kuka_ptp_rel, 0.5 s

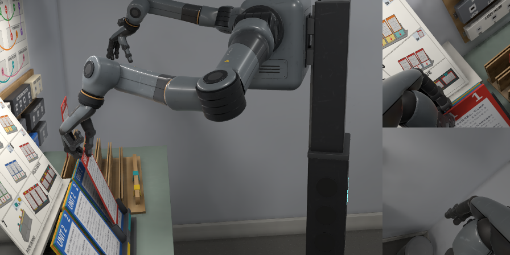R joints 58 61 -34 61 -127 71 -149, 723 -394 357, 0 0 -100, 91 -42 0, 96, tips 17 -13 122, 29 106 123, 6 107 125, -18 107 121. L joints -2 72 -8 123 49 -78 57, 485 385 242, -20 -9 -98, -91 -36 22, 0, tips 17 -40 123, 24 -53 125, 6 -53 124, -14 -43 56. Torso joints 767. Base. Camera -176 1572 689, 29 -92 -28, -96 -29 -4

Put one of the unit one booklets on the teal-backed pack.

R: PTP_REL {A1 -0.09, A2 0.13, A3 0.04, A4 0.24, A5 0.04, A6 0.05, A7 0.09}
L: PTP_REL {A1 -4.30, A2 -1.34, A3 -1.27, A4 1.81, A5 -5.67, A6 3.07, A7 2.01}
L: GRIP(0.2)
